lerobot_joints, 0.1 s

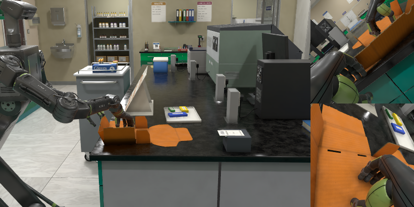R joints 56 19 -74 78 60 -50 -3, 522 19 17, 0 0 -100, 54 84 0, 41, tips 15 17 124, 21 71 125, 4 74 125, -12 76 122, -27 78 109. L joints -12 49 -33 129 -17 -42 57, 378 180 22, 41 -11 -91, -88 22 -42, 35, tips 15 -22 124, 21 -72 125, 4 -72 125, -12 -73 122, -27 -75 109. Torso joints 440. Base. Camera 568 -1660 600, 8 97 -25, 100 -8 -1
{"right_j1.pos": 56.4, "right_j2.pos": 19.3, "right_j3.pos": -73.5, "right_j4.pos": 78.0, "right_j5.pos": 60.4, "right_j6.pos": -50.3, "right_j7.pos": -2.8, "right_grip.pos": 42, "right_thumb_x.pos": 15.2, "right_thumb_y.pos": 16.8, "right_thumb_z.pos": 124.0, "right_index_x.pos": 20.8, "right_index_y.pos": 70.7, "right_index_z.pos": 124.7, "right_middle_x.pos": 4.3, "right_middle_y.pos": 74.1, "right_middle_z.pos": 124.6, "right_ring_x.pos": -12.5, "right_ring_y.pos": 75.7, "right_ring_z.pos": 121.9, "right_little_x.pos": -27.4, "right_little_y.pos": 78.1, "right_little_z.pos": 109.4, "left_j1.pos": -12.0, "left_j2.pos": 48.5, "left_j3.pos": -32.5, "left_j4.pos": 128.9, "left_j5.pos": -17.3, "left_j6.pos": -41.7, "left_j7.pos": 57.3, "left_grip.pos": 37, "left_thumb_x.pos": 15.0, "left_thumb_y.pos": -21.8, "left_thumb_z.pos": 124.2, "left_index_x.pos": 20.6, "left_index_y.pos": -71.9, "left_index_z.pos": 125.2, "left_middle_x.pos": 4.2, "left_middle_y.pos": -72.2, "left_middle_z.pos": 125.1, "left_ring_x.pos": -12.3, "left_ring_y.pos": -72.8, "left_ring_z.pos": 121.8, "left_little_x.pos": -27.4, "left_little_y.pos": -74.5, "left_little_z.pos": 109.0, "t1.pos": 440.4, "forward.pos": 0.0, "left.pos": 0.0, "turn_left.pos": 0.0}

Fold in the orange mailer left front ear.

{"right_j1.pos": 54.7, "right_j2.pos": 19.5, "right_j3.pos": -74.0, "right_j4.pos": 77.0, "right_j5.pos": 59.9, "right_j6.pos": -48.0, "right_j7.pos": -3.8, "right_grip.pos": 39, "right_thumb_x.pos": 15.2, "right_thumb_y.pos": 20.8, "right_thumb_z.pos": 124.0, "right_index_x.pos": 20.8, "right_index_y.pos": 73.7, "right_index_z.pos": 124.7, "right_middle_x.pos": 4.3, "right_middle_y.pos": 74.3, "right_middle_z.pos": 124.6, "right_ring_x.pos": -12.5, "right_ring_y.pos": 76.2, "right_ring_z.pos": 121.9, "right_little_x.pos": -27.4, "right_little_y.pos": 77.9, "right_little_z.pos": 109.4, "left_j1.pos": -6.4, "left_j2.pos": 48.3, "left_j3.pos": -33.8, "left_j4.pos": 127.4, "left_j5.pos": -12.1, "left_j6.pos": -43.7, "left_j7.pos": 55.2, "left_grip.pos": 37, "left_thumb_x.pos": 14.9, "left_thumb_y.pos": -22.1, "left_thumb_z.pos": 124.7, "left_index_x.pos": 20.6, "left_index_y.pos": -72.1, "left_index_z.pos": 125.2, "left_middle_x.pos": 4.2, "left_middle_y.pos": -71.3, "left_middle_z.pos": 125.1, "left_ring_x.pos": -12.4, "left_ring_y.pos": -72.7, "left_ring_z.pos": 121.7, "left_little_x.pos": -27.3, "left_little_y.pos": -74.4, "left_little_z.pos": 109.0, "t1.pos": 439.9, "forward.pos": 0.0, "left.pos": -0.1, "turn_left.pos": 0.0}
